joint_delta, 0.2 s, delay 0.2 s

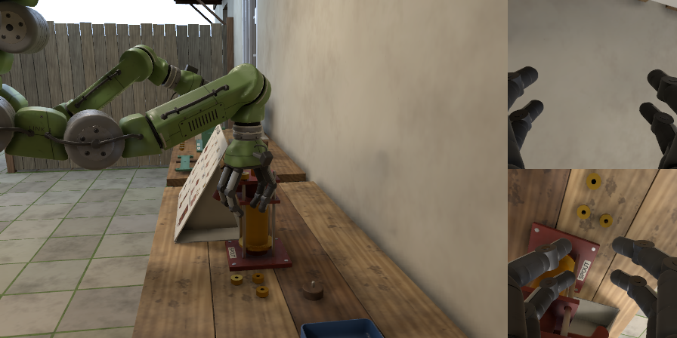R joints -8 3 63 47 120 148 -66, 548 -133 176, -1 0 -100, -97 -24 1, 37, tips 18 -26 146, 18 27 146, -18 26 146, -18 -26 147. L joints -6 -45 80 92 3 -75 -53, 576 216 370, 89 19 -41, -20 98 0, 102, tips 19 59 146, 18 -59 147, -18 -59 147, -18 58 147. Torso joints 786. Base. Camera 323 -951 482, 27 93 -25, 96 -28 0

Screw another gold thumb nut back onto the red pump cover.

R503573296609544441949501t500500500i500500500m500500500r500500499 L500500500500500500500501t500500500i500500500m500500500r500500500 B500500500
